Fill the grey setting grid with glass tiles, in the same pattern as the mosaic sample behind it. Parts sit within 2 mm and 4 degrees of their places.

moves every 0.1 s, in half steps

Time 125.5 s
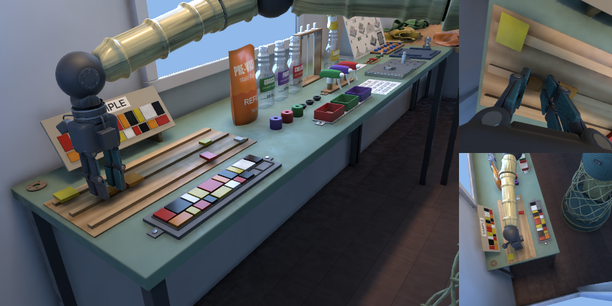C525 R429596423500600500559500581032e523512491

hold
hold
R502500500500500500489
hold
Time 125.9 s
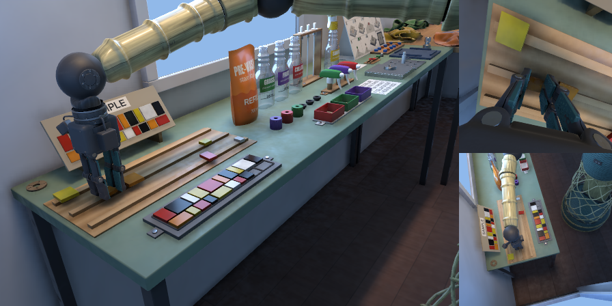C525 R429596422500600500559500581024e523512491

R500498500
hold
R506492500
R518482502
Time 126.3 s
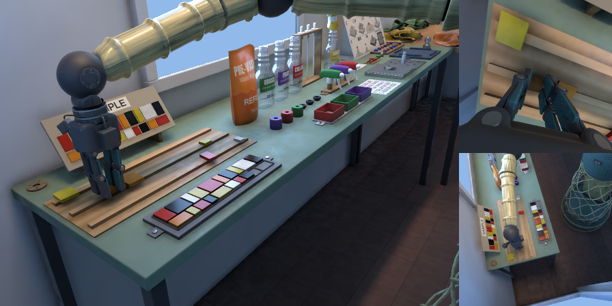C525 R429595423500600500559500581025e524512492

R540476509
R570474515500502500500e529476560
R592478517e539480577
R598484517e541482575
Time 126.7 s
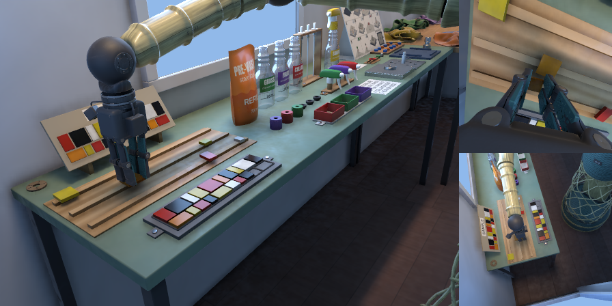C525 R445590426499600500560501580025e530507504

R600492517500502498500e543482571
R602494521e545484569
R604496521e545482563
R602498521500502498500e545490561
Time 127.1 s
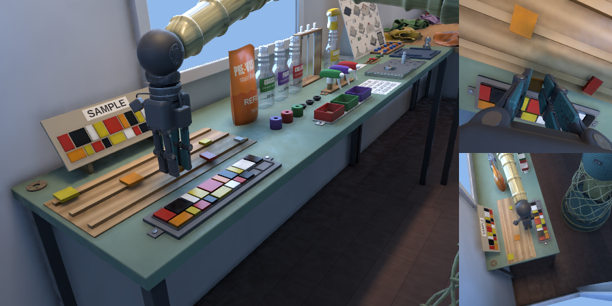C525 R467589430498600500561501579025e540503519

R600500519e545490557
R602504519500502496500e545494555
R604506519
R602506519500502498500
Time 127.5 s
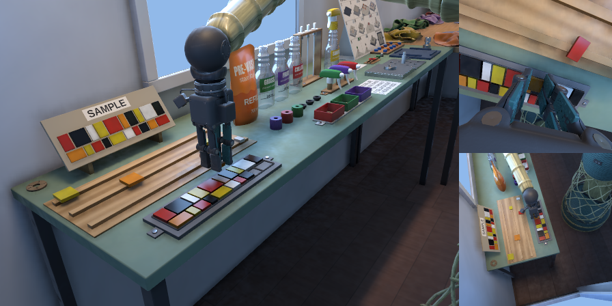C525 R489590434499600500562500578025e550501531

R594508517
R584512517500502498500
R564514513
R538512507500502498500
